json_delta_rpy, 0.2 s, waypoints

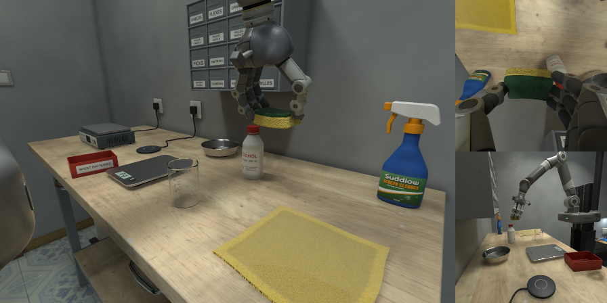R 612 -23 1091, 36 0 -93, 0 100 0, 81, tips 0 -57 176, 30 47 178, 0 47 179, -30 45 178. Camera 151 -307 1147, 70 65 -29, 68 -73 -1

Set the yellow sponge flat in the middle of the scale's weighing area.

{"arm": {"position": {"x": -36.6, "y": 34.8, "z": 14.9}, "rotation": {"roll": 0.2, "pitch": 2.2, "yaw": 0.0}, "grip": 0.43, "thumb": {"thumb_x": 0.0, "thumb_y": 2.2, "thumb_z": 0.0}, "index": {"index_x": 0.0, "index_y": -1.5, "index_z": -0.2}, "middle": {"middle_x": 0.0, "middle_y": -2.1, "middle_z": -0.2}, "ring": {"ring_x": 0.0, "ring_y": -0.9, "ring_z": -0.1}}}
